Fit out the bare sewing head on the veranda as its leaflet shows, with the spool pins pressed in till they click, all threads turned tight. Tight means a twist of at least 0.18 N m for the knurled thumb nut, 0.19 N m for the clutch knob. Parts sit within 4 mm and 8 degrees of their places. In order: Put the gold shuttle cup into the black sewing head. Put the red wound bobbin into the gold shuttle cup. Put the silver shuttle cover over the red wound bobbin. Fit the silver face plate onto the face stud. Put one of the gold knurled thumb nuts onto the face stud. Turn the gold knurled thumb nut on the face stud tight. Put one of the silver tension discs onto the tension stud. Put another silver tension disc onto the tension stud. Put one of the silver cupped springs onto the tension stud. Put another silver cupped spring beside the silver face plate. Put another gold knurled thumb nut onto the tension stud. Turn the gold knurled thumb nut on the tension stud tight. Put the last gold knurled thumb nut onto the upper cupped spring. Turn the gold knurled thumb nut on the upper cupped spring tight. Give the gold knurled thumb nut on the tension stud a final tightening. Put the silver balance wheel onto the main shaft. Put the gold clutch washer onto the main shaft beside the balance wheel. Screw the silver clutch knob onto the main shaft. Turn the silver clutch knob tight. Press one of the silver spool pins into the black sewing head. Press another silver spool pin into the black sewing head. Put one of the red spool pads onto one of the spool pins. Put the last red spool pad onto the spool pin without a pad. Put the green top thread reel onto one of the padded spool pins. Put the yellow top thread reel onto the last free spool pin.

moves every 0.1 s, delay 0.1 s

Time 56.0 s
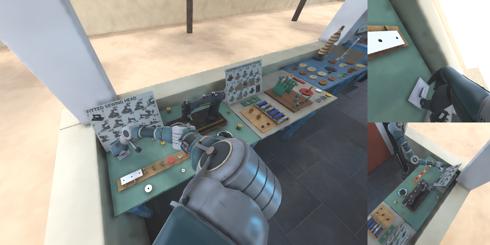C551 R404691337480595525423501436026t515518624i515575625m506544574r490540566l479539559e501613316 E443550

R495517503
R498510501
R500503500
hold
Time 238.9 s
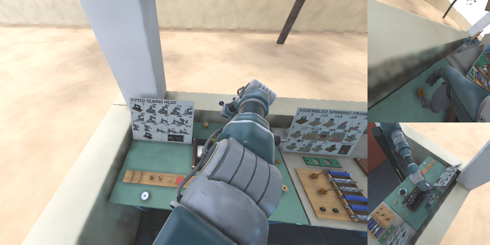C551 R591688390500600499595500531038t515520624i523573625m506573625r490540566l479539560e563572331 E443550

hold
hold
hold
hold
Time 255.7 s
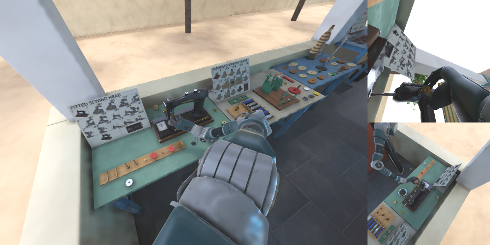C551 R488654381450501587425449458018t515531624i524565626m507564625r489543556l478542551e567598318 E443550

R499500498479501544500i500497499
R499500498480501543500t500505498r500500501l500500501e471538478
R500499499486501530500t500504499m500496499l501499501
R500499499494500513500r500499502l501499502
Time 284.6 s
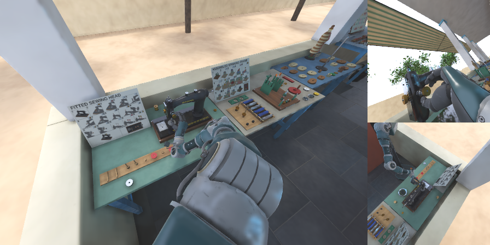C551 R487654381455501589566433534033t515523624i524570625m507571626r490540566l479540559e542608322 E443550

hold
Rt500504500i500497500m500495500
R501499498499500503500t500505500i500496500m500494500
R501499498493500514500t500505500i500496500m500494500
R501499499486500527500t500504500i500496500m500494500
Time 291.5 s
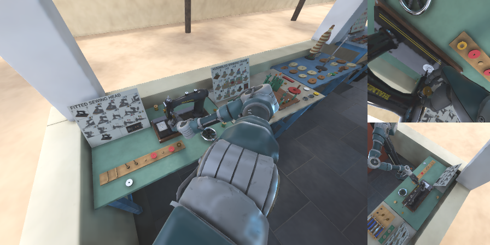C551 R488654382455501589506600502033t515523624i524571625m507571625r490540566l479539560e567576329 E443550

hold
hold
hold
Rt500504500i500497500m500497500
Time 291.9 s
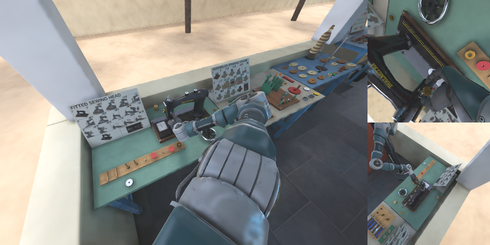C551 R488654382455501589524596511033t515523624i524571625m507571625r490540566l479539560e565581328 E443550

R500500499499500503500t500505500i500496500m500496500
R501500499494500514500t500505500i500496500m500496500
R501499500488500526500t500504500i500496500m500496500
R501499499484500532500t500499500i500496500m500496500
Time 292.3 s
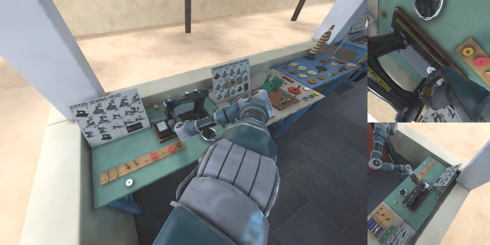C551 R488654382455501589511599505025t515527624i524567625m507567625r490540566l479539560e566580328 E443550

R501499499484500533500i500496500m500496500
R500499499485500532500i500496500m500501500
R499499498487499526500i500496500e509495495
R499499498490499518500t501503500i499500500m500498499e511504491
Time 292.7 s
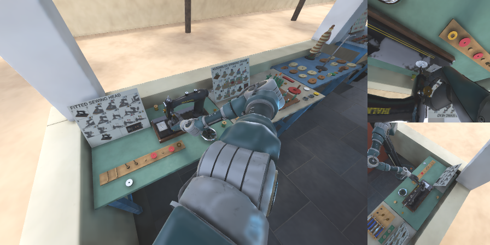C551 R489654382456500590466593483023t515526624i524563625m507566626r490540566l479539560e569570329 E443550

R500499498493499513500t501511497i499496498m499493498r500500499l500500499
R499499498494500512500t502518495i499493497m499490497r500500497l500500497
R499499498495500512500
R500499498495500513500t501513496r500500497l501500497
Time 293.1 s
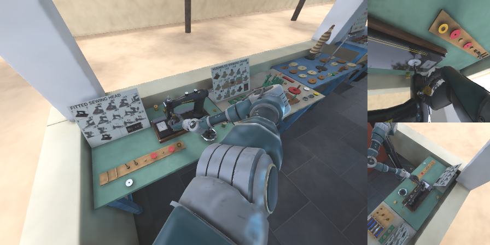C551 R488655382455501590449582473018t515530624i524562625m506564625r490540564l479539558e574573325 E443550

R500499498494500513500m500494498r500500497l501501498e517530473
R500498498494500512500r500500497l501501498e514531472
R501499499494500512500m500493497r500500497l500500498e510528475
R501499498494501513500r500500497l500500498e503511491
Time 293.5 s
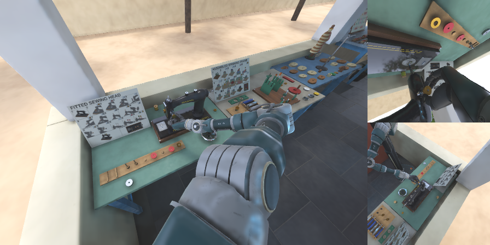C551 R489654382455501589435569467018t515530624i524562625m506564625r490540561l479540555e580583315 E443550

R499499497493501514500t503513496i498493498m500491496l500500498
R498499498493500515500t504515496i498492498m500489496r500501498l500501498
R499499497493499516500t503516495i498491497e486481523
R500499497493500516500t502513496i498493498m500492497r499501499l500501499
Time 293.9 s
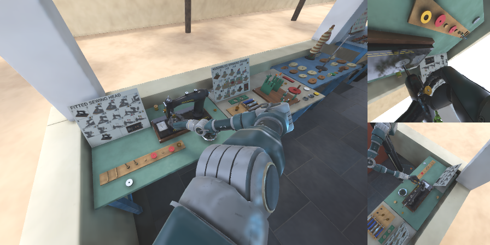C551 R489655382456501590422548461018t515530624i524562625m506564625r491541558l479541552e578581318 E443550

R500499498492500515500r499501499l500501499e489495512
R500498498490500520500
R499498499484500533500t503515496r500501499
R497498499478500545500t502513496i499494498m500493497r500502499
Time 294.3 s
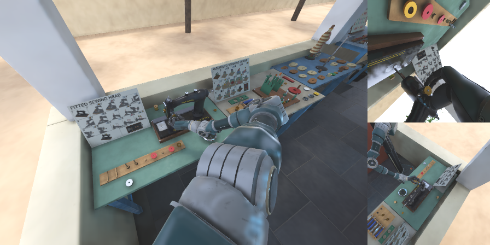C551 R488655382456501590411514456018t515530624i523562625m506564625r490542557l478542551e574584320 E443550

R498498498476500551500t502514496i499493498m500492497
R498498498475500552500t502517495i499492497
R499498498475500552500t502519494i498491497m499491496
R499498498475500552500
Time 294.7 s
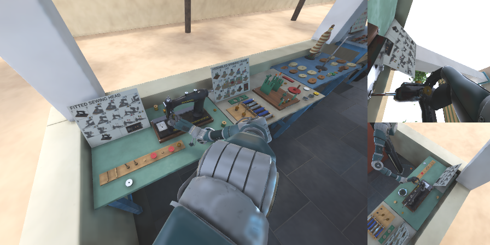C551 R487655381455501589430437465018t515530624i524562625m506563625r490543556l478542551e566604313 E443550

R499498498474501552500
R500498498477501546500
R501498498487501528500
hold
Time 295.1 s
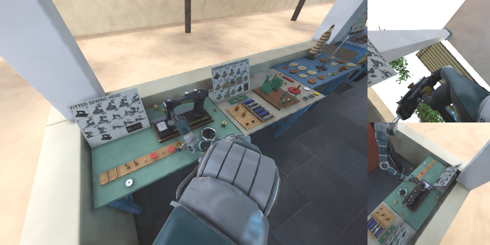C551 R487654381454501589480402491017t514529624i523561625m506563624r490543556l478542551e556617306 E443550

hold
R503499499501501498500t503518494i499493498m500492497
R504499498502501494500t501508498i500497499m500496499
R504499498507501486500t499500500i500500499m500501500
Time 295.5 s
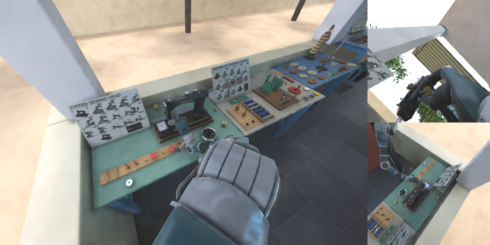C551 R487654381455501589480403491018t515530624i523562625m506563624r490543556l478542551e556618306 E443550

R503499498511500477500t499499500i500501500
R503499499517500465500t499498500i499501500m500502500
R502499499522500455500t499498500i499501500m500502500e527465517
R501499499525500449500t499497500i500502500m500504500
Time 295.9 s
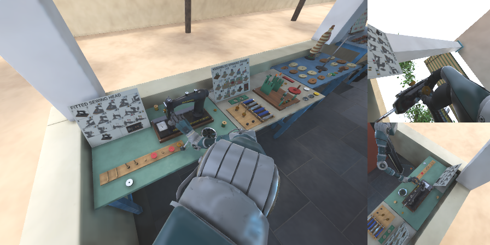C551 R488654381456501590445421474023t515527624i523565625m506565625r490543556l478542551e562611310 E443550

R501500499525500448500t500496500i500505500m500504500r500498503l500499501
R501499499525499448500i501506500m500504500r500497504l501498505
R501499499525499449500t501498500i500505500r500499505l500499504
R500499499524500452500i500502500r500499503l500499503
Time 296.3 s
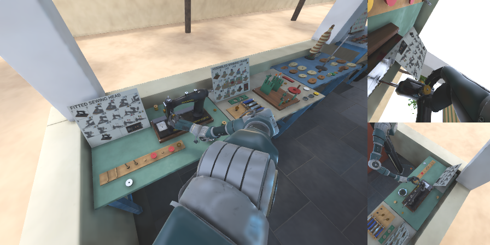C551 R488654382456501590411490456032t514523624i524571625m506570625r490541559l479540554e572592318 E443550

R500499498522500456500r500500502l500500502e509468507
R499499498518499462500i500499500r500500502e510484498
R500498498514499470500r500500502l500500502e509493495
R500498498512500475500r500500502e502493501
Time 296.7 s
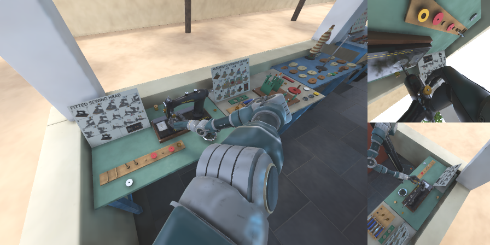C551 R489654382456501590427557463033t515523624i523571625m506570625r490541563l478540557e577578320 E443550

R499499498512500477500r500500502l500500502e493483512
R498499499512500476500r500500502
R498499500513500474500r500500502
R500499500514500472500e483486516
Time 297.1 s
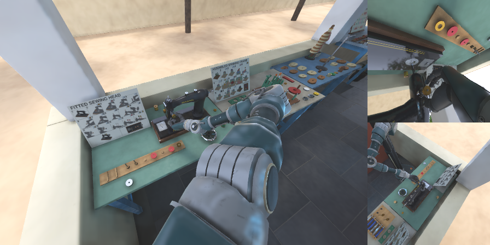C551 R488654382455500589452584476033t515523624i523571625m506570625r490540565l478540559e572571327 E443550

R501499500514500471500l501499501e484495512
R501499499510501479500
R501500498504500490500
hold
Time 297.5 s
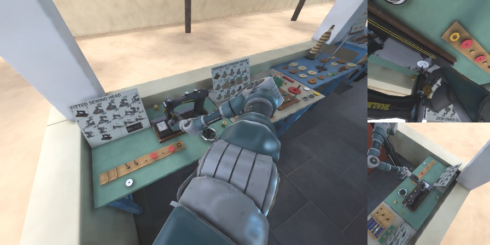C551 R488654382455500589477597488033t515523624i523571625m506570625r490540566l479539560e568569330 E443550

R501499499
hold
hold
R499499499
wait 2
R500499499498500498500
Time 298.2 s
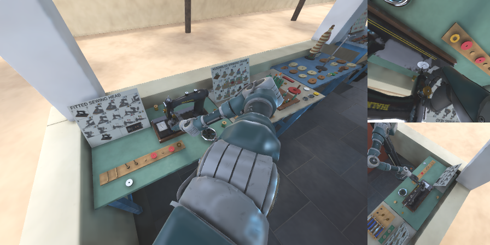C551 R488654382455501589478597488033t515523624i523571625m506570625r490540566l479539560e568569330 E443550

R500498499495499499500t500504500i500496500m501496500
R499498499492499508500
R500499499490500517500t500504500i500496500
R501499499489500522500t500504500i500496500m500496500
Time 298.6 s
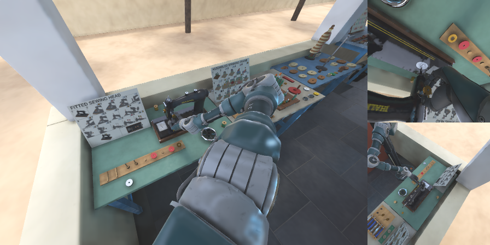C551 R488654382454505589475595482027t515526624i523568625m506567625r490540566l479539560e568566331 E443550

R501499499489499523500i500496500m500496500
R500500499489500523500t500503500i500496500m500501500
R500499499489500523500t500504500i500501500
R500498498489500523500t500499500i500499500m500499500e507513493
